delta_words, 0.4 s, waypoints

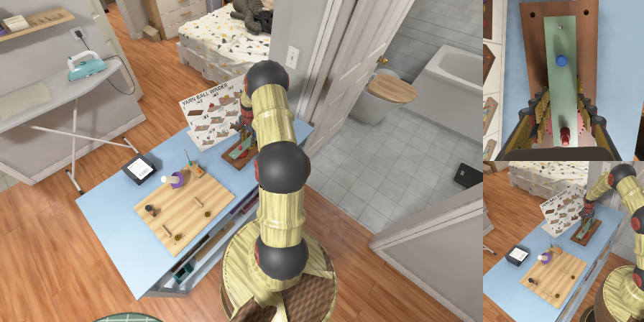R 37 898 738, 1 100 -1, 74 -1 -67, 47. Base. Camera 967, 0 83 56, 100 0 0

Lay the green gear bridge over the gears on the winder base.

R down 4 tipaway 0 close 9 B500500500
